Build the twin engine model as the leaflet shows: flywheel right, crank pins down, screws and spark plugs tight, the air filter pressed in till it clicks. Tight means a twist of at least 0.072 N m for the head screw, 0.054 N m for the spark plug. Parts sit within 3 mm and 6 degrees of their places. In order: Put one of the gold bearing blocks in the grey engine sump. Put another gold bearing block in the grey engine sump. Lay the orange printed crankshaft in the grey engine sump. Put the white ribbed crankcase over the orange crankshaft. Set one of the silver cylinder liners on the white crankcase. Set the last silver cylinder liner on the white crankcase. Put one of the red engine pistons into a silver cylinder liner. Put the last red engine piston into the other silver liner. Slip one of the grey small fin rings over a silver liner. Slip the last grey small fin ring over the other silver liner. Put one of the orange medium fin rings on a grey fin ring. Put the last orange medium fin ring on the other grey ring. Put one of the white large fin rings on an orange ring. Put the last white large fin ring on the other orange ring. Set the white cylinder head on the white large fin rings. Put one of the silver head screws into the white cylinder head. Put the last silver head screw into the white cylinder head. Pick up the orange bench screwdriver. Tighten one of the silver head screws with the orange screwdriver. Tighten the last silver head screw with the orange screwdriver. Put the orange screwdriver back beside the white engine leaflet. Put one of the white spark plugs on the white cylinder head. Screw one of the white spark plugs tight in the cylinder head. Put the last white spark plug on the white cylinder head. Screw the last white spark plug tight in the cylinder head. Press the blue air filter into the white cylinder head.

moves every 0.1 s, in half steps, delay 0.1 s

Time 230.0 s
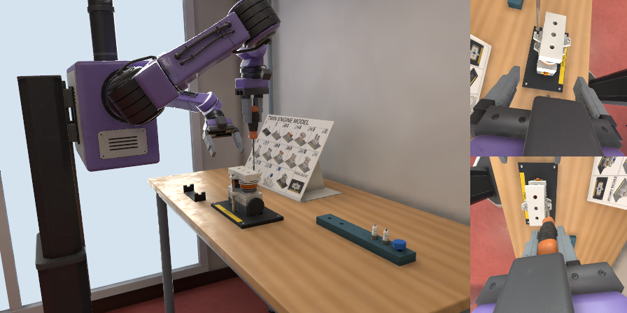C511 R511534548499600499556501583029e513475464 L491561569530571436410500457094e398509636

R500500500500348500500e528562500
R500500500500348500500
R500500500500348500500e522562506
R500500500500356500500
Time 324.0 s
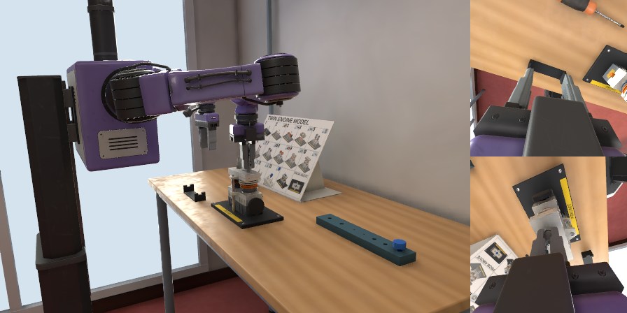C511 R507567537500600500400500493011e521500455 L471563605500600500559500419050e394490634

R499502498500644500500e492454507
R499502498500646500500
R499502498500646500500e491458508
R499502498500646500500
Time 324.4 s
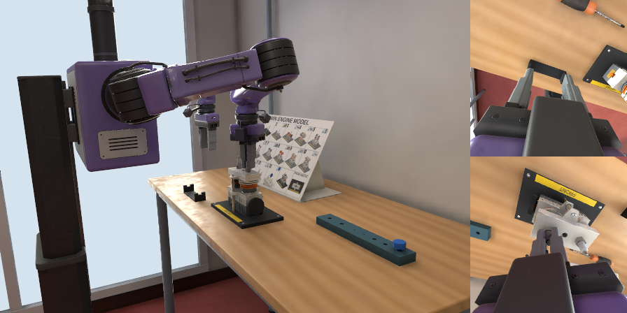C511 R507567537500600500429500570011e520492456 L471563605500600500558501419050e394490634

R497502499500646500500e488456511
R497502499500646500500
R497502499500646500500e485456513
R497502499500646500500
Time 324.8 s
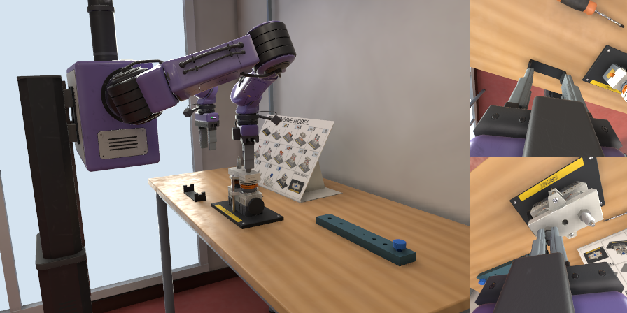C511 R507567536500600500517500599011e518484458 L471563605500600500559501419050e394490634

R496502500500646500500
R496502500500646500500e475448521
R496502500500646500500
R497502502500646500500e471450526
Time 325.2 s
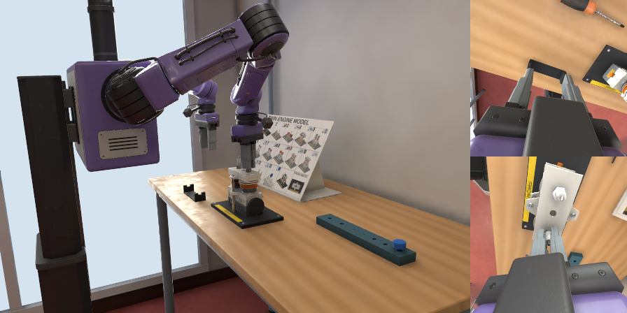C511 R507567536500600500585500552011e514475461 L471563605500600500559501419050e394490634

R497502502500646500500
R497502502500648500500
R497502502500648500500e457448534
R497502502500646500500
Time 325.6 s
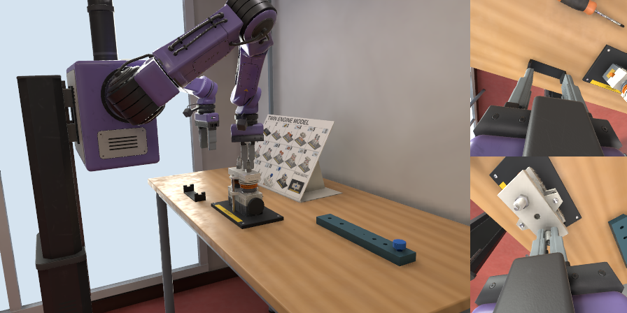C511 R507567536500600500598500480011e507466466 L471563605500600500559501419050e394490634

R498502504500646500500
R498502504500646500500e444454544
R498502504500646500500
R498502504500646500500
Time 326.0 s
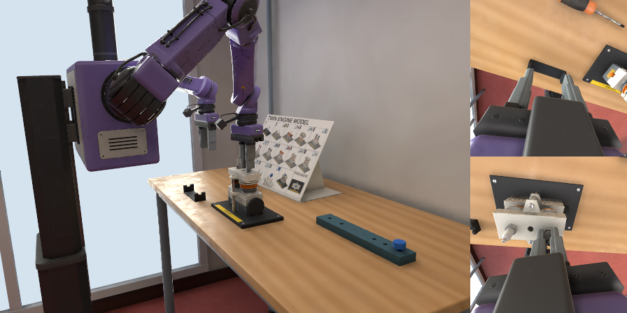C511 R506567536500600500539500408011e498458473 L471563605500600500559501419050e394490634

R499502503500646500500e439466547
R499502503500646500500
R499502503500646500500
R499502503500646500500e438482545
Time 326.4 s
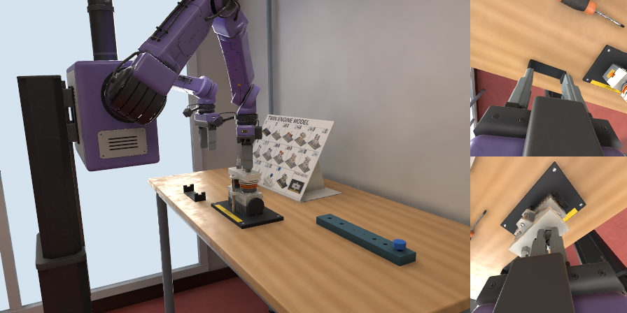C511 R506567537500600500466500406011e488452481 L471563605500600500559501419050e394490634

R498502501500646500500
R498502501500638500500
R498502501500598500500
R498502501500552500500
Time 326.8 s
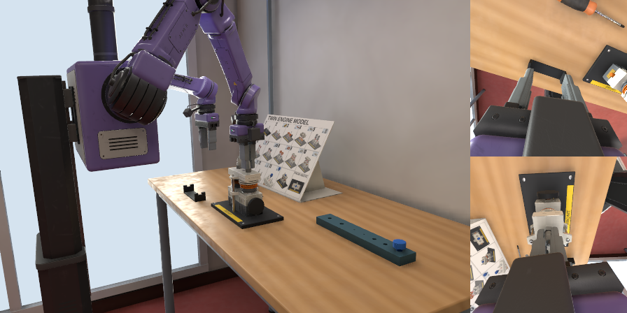C511 R507567537500600500409500458011e478450488 L471563605500600500559501419050e394490634

hold
hold
hold
R498502501500494500510
